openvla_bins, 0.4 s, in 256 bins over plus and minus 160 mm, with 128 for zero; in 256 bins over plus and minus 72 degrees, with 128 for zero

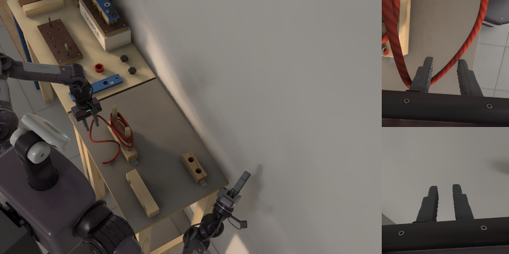R 189 166 1511, 56 -83 -3, 24 12 96, 20. L -421 -6 1875, 6 70 71, -83 43 -35, 34. Base. Camera 1663, 10 -54 -84

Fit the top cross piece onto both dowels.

128 128 128 128 128 128 47 128 127 127 128 128 127 93 128 128 128
